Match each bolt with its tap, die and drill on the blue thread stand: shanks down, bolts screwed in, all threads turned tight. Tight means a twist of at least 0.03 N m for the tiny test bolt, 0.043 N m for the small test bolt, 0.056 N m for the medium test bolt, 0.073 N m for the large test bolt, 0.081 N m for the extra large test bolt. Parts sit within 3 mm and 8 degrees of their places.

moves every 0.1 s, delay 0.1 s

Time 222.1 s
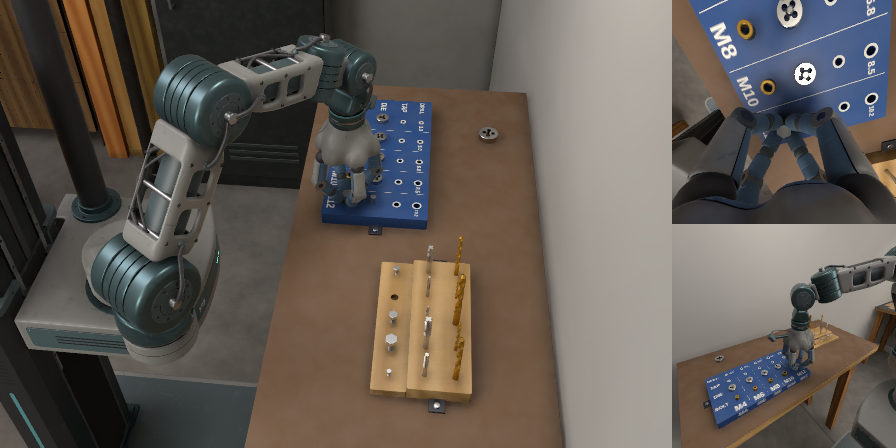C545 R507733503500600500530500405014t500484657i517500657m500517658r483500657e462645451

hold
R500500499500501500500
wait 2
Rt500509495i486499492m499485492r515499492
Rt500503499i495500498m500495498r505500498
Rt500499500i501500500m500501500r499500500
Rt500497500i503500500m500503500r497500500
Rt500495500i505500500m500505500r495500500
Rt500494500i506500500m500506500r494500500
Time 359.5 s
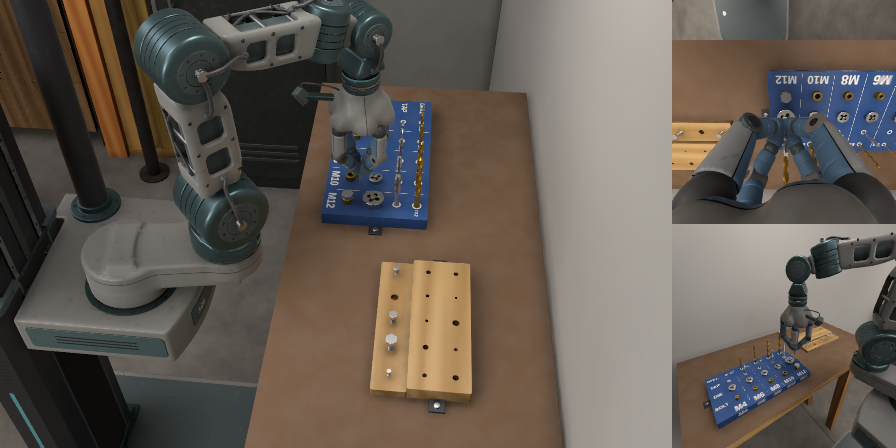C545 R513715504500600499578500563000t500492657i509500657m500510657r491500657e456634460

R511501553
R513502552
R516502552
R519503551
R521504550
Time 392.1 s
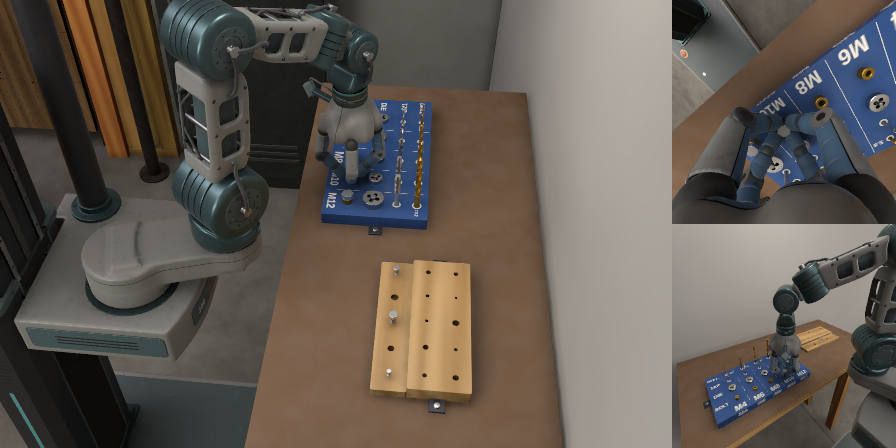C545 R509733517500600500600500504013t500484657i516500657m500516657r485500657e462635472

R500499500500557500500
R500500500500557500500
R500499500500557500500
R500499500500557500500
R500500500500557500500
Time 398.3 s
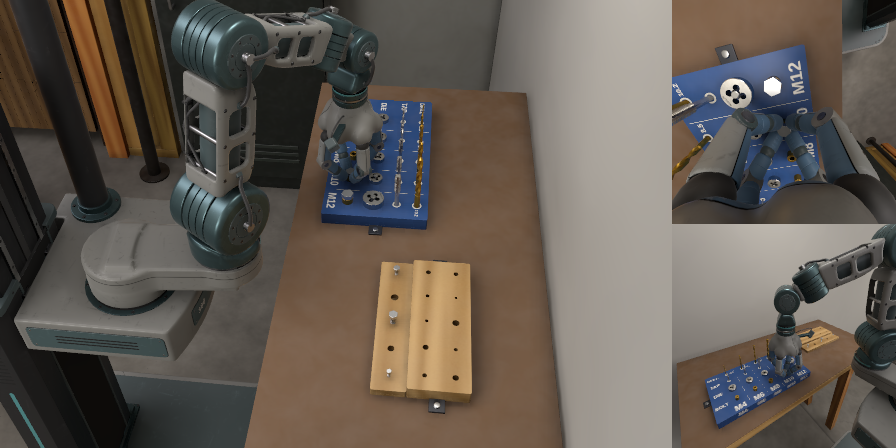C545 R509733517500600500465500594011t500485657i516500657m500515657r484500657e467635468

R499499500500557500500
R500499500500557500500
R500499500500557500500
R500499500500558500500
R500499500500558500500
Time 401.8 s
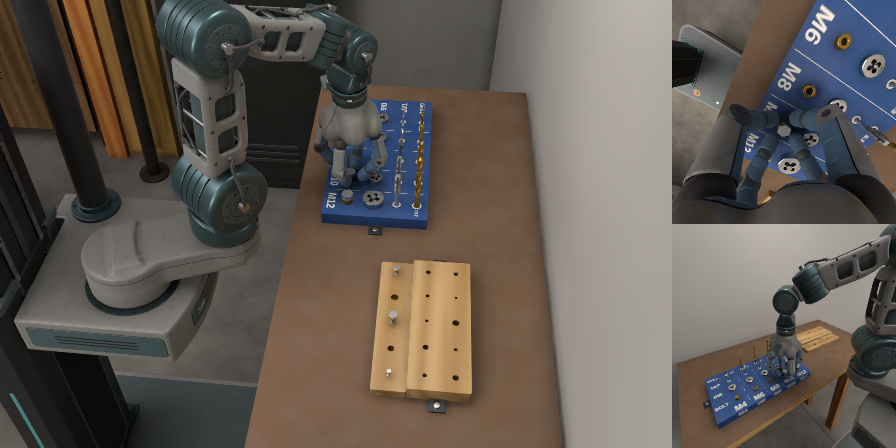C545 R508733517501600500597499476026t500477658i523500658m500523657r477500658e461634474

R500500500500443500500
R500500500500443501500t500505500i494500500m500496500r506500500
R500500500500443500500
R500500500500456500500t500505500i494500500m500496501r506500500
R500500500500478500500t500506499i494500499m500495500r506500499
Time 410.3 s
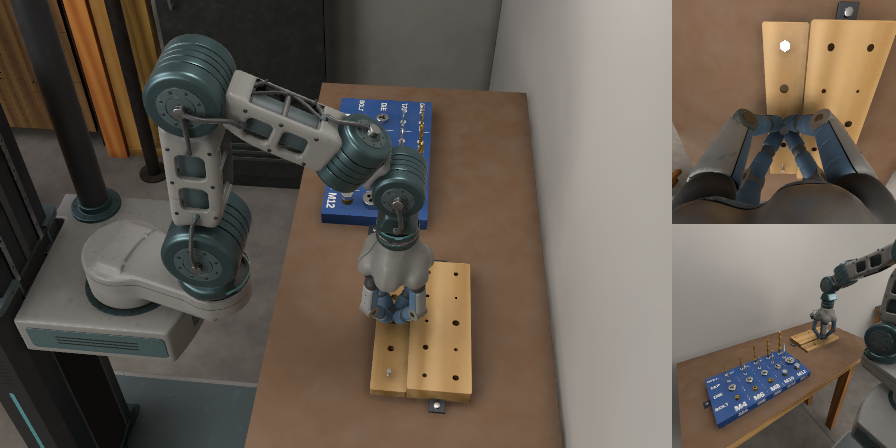C545 R525731437500600500565500424008t500486657i514500657m500514657r486500657e460635445

R494480538500483500500
R494486540500482501500
R495491539501481501500
R495493537501481500500e497500502
R494494534500481500500
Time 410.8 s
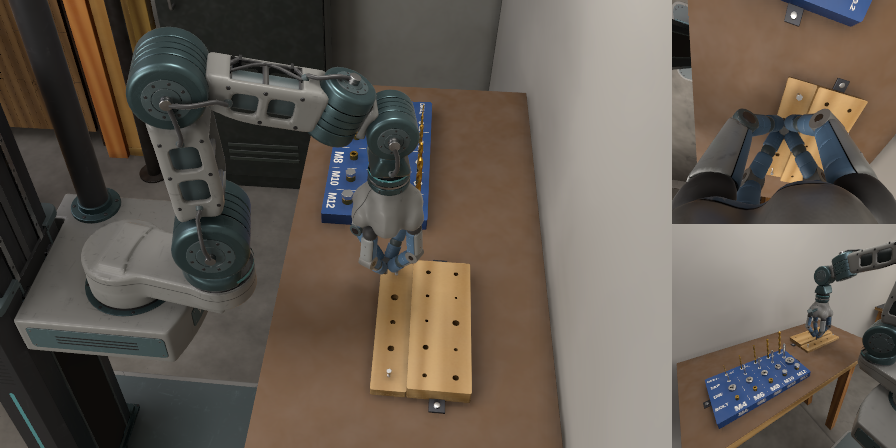C545 R522722455500600500584500446008t500486657i514500657m500514657r486500657e453635449

R495495533500481500500
R496495532500481500500
R495496531501481501500
R495496530501481501500
R496496530500482500500
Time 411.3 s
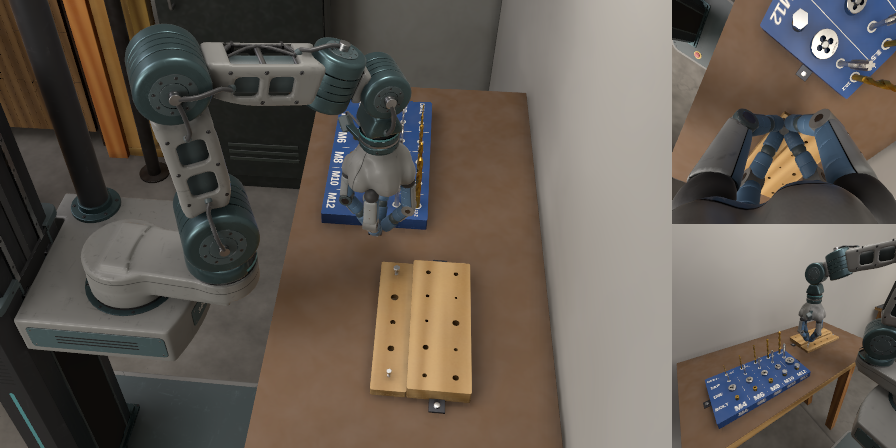C545 R519719473500600500598500478008t500486657i514500657m500514657r486500657e453635451

R496496530500482500500
R495497530500481500500
R495497530501481500500
R495497530501481500500
R495497530500481500500
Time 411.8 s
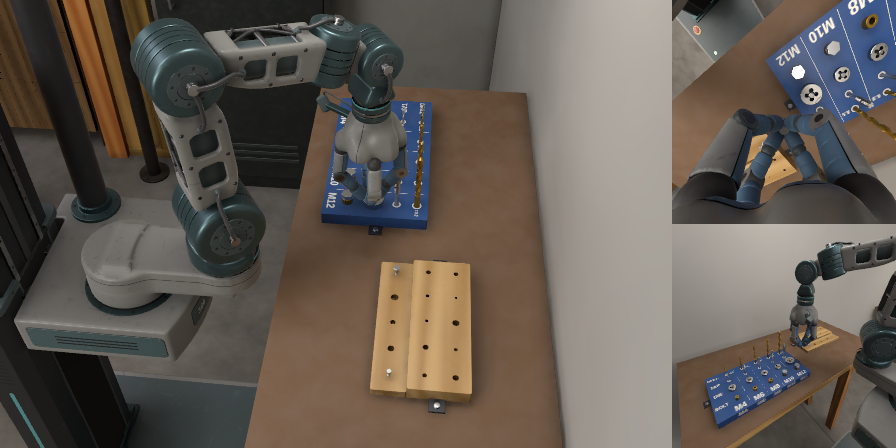C545 R516717489500600500599500513008t500486657i514500657m500514657r486500657e455634454

R495498531500481500500
R496498532500481500500
R495498532501481500500
R495499534501482500500
R495500535500482500500
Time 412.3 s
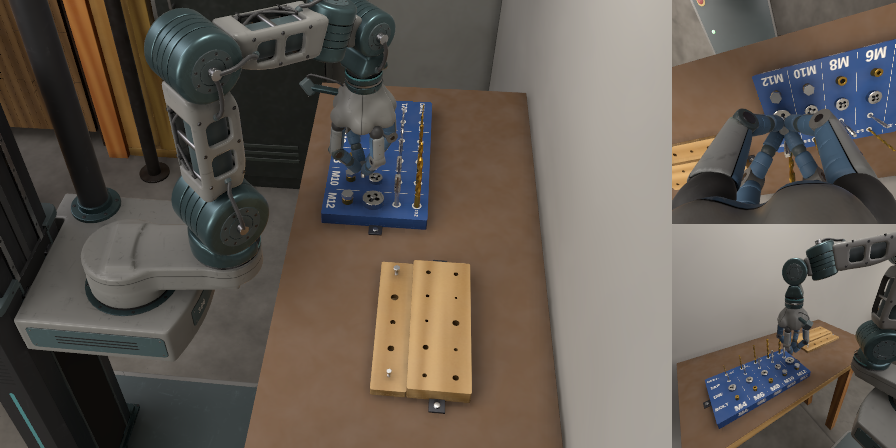C545 R514716506500600500589500546008t500486657i514500657m500514657r486500657e459634461

R494502538500481500500
R493504540500481500500
R494509540501483500500
R495515537501485500500
R497517523501490500500
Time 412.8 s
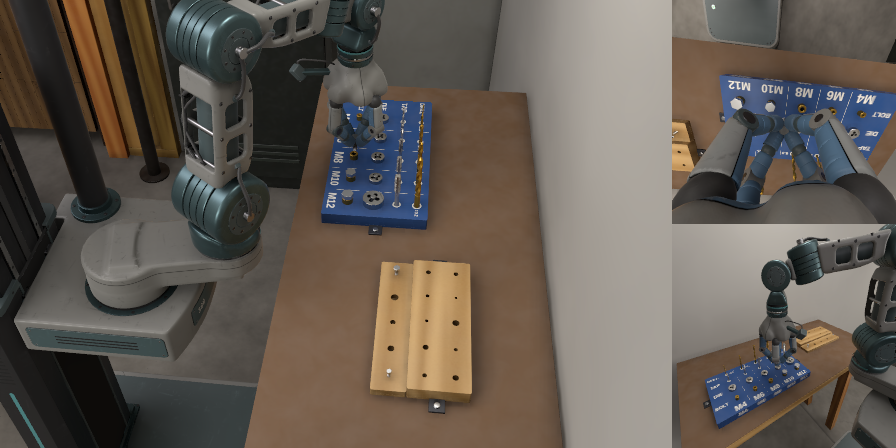C545 R510718526500600500568500573008t500486657i514500657m500514657r486500657e465635473

R498515509500495500500
R499509501
R500503500
hold
Rt500507497r512499493
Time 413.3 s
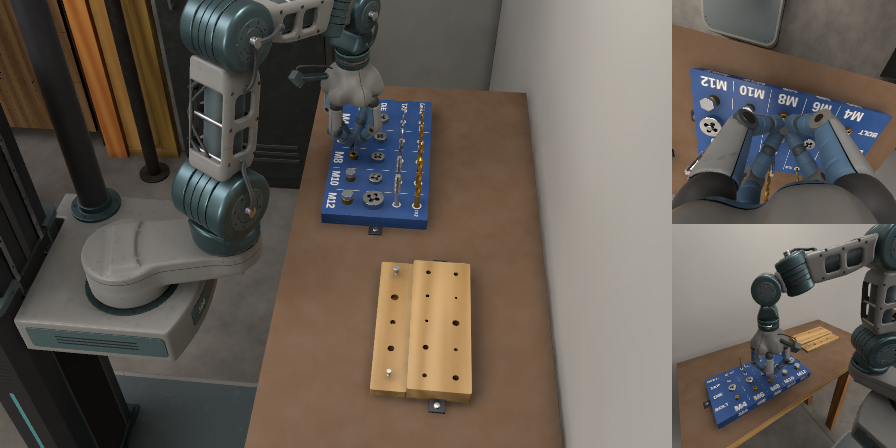C545 R509724532500600500561501579008t500486657i514500657m500514657r486500657e468636478

hold
hold
hold
R500501500
R501502500
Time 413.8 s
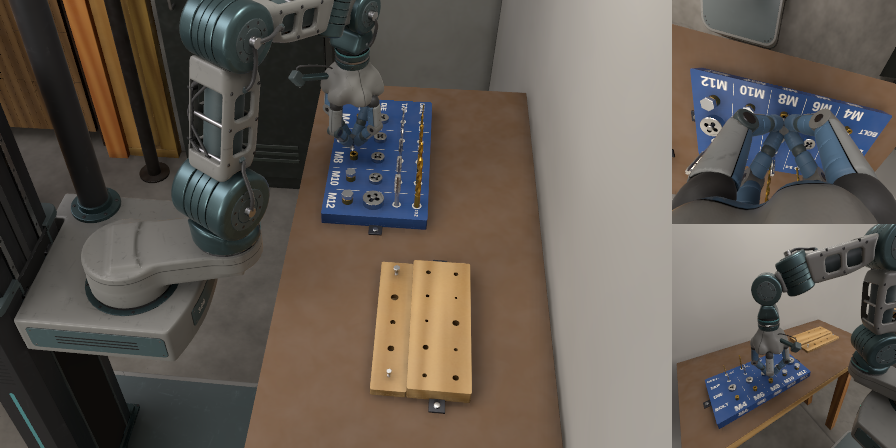C545 R509724532500600500561500579008t500486657i514500657m500514657r486500657e468636478

R501504500
R502505500
R502505500500498499500
R501505500500496499500
R499505500500494500500
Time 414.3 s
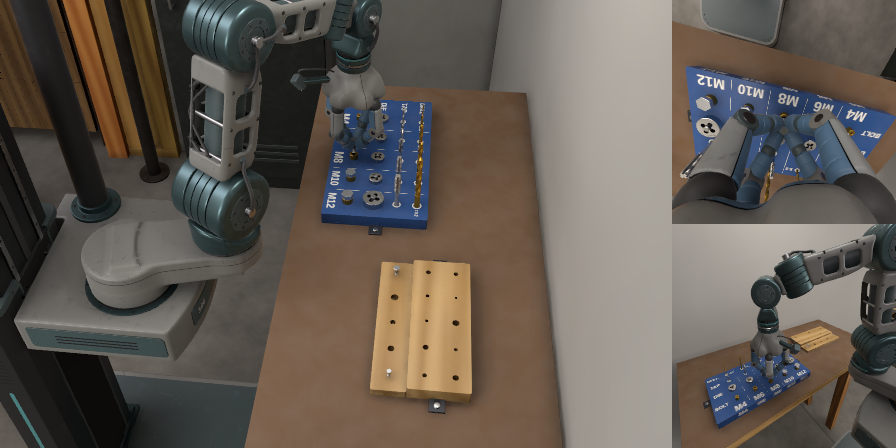C545 R510726532500600500560500580008t500486657i514500657m500514657r486500657e468636479

R499505500500494500500
R500505500500494500500i488499493r512499494
R500505500500494500500
R500505500500494500500
R500505500500494500500i488499494r512499494
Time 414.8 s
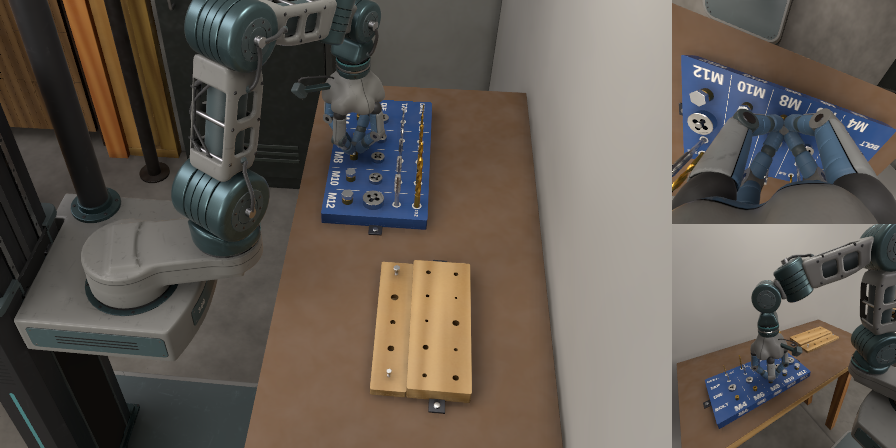C545 R510729532500600500551500586008t500486657i514500657m500513657r486500657e469636480

R500505500500494500500
R500505500500494500500i488499494r512499494
R500505499500494500500i488499494r512499494
R500505499500495500500i488499494r512499494
R500503500500496500500i488499494r512499494
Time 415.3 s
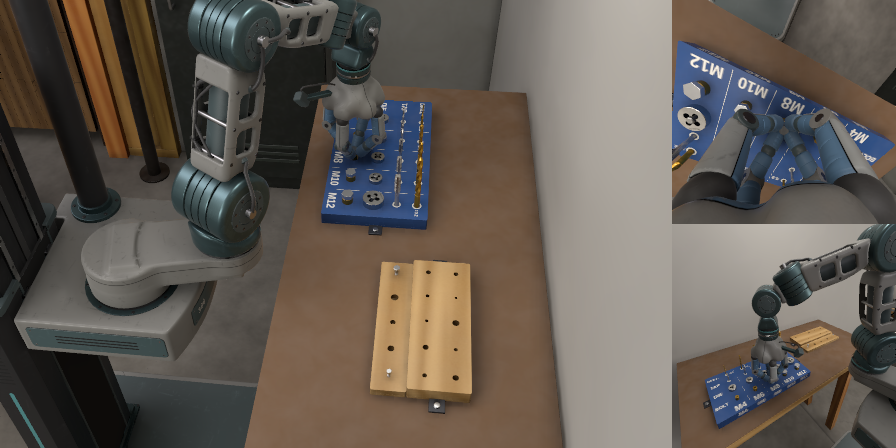C545 R510732532500600500541500591008t500486657i514500657m500513657r486500657e470637480

R500500500500501500500i488499494r512499494
Ri488499494r512499494
Ri488499494r512499494
Ri488498494r512498494
Ri488498494r512498494
Ri488498494r512498494
R500500500500504500500t500508496i487498493m500486492r513498493
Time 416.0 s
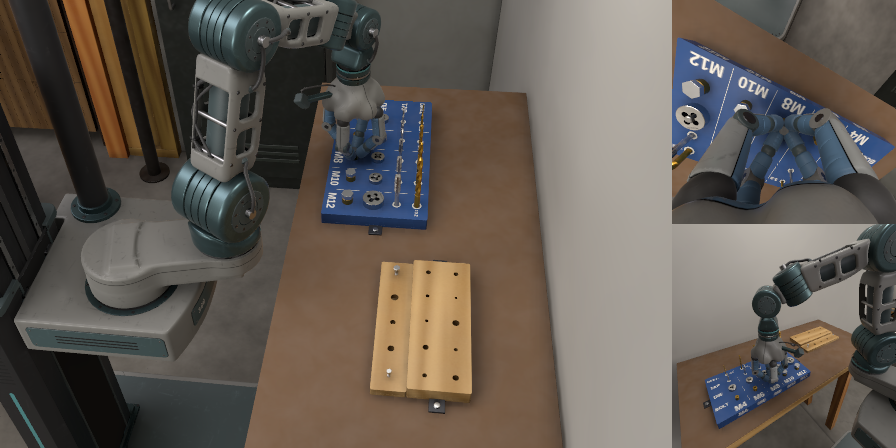C545 R510732532500600500540500592008t500486657i514500657m500514657r486500657e470637480

R500500500500522500500i485498492m500485492r514498492
R500501500500542500500t500509496i485498492r515498492
R500501500500553500500i485498492r515498492
R500500500500555500500i485498492r515498492
R500501500500554500500i485498492r515498492
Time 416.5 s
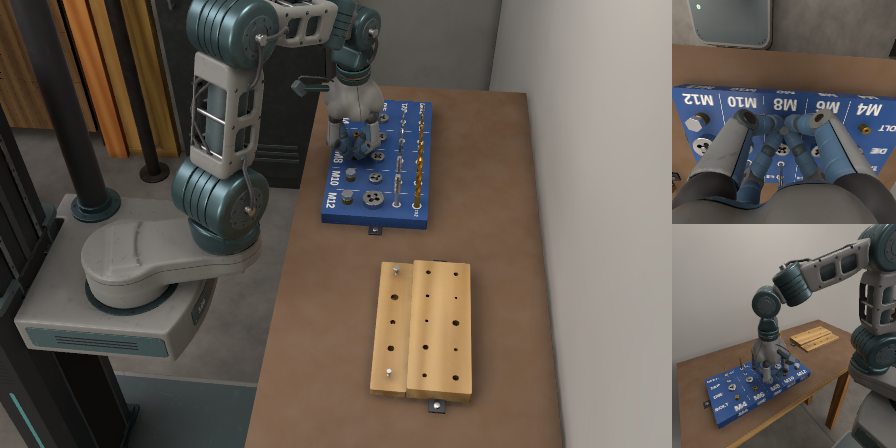C545 R510732532500600500580500560008t500486657i514500657m500513657r486500657e469637481

R500501500501554500500i485498492r515498492
R500500500501554500500i485498492r515498492
R500501500500555500500i485498492r515498492
R500501500500555500500i485498492r515498492
R500500500500554500500i485498492r515498492
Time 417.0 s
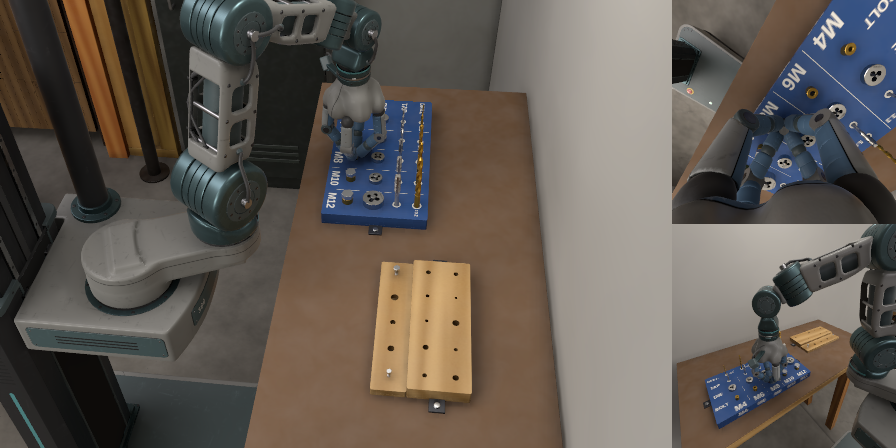C545 R510732532500600500594500465008t500486657i514500657m500513657r486500657e467636484

R500501500500554500500i485498492r515498492
R500501500500554500500i485498492r515498492
R500500500500555500500i485498492r515498492
R500501500500555500500i485498492r514498492
R500501500500554500500i485498492r515498492
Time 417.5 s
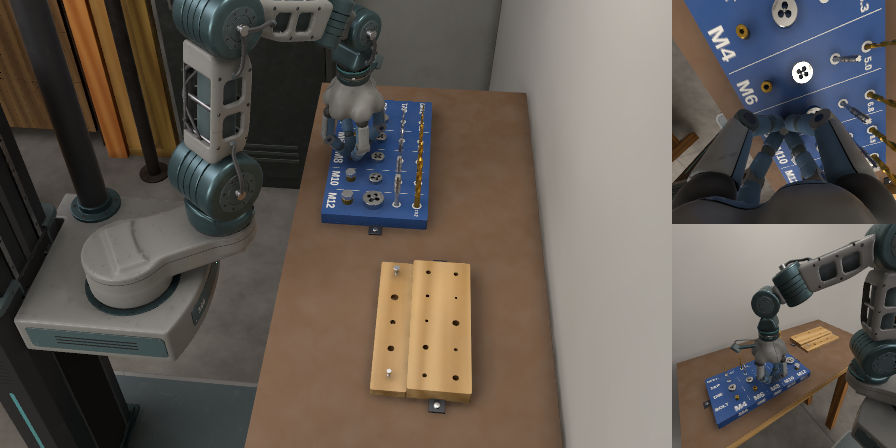C545 R510732532500600500522500402008t500486657i514500657m500513657r486500657e464635487

R500501500500550500500t500507497i489498495m500488494r511498495
R500501500500532500500t500502499i496499498m500496498r504499498
R500501500500512500500t500499500i501500500m500501500r499500500
R500501500500502500500t500497500i503500500m500503500r497500500
Rt500495500i505500500m500505500r495500500
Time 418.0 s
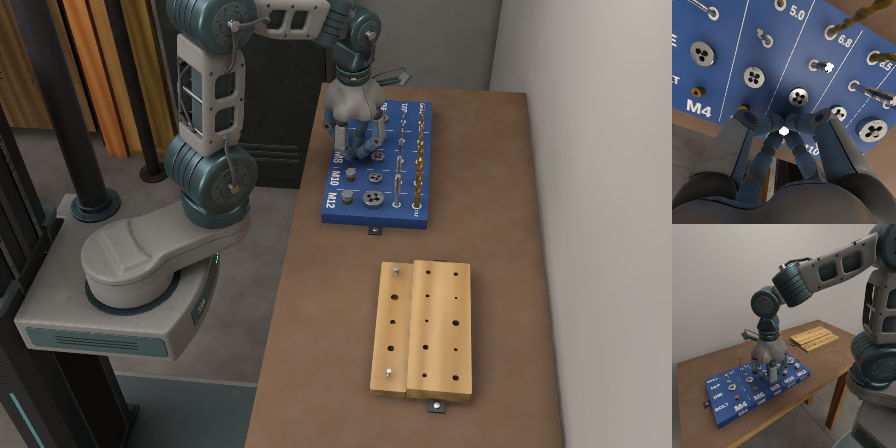C545 R510732532500600500455500411010t500485658i515500657m500514658r485500657e461635489

Rt500494500i505500500m500506500r494500500
Rt500496500m500504500r497500500
Ri501500500
hold
hold
R500499500500496500500
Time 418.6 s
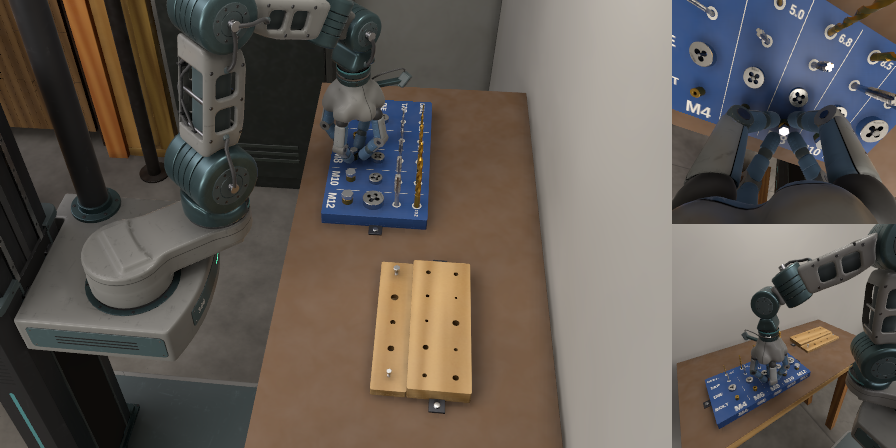C545 R510733532500600500455500411022t500479657i520500657m500520658r480500657e461635489

R500499500500477500500
R500500500500456500500
R500500499500445500500
R500500499500443500500e509501490
R500500500500443500500
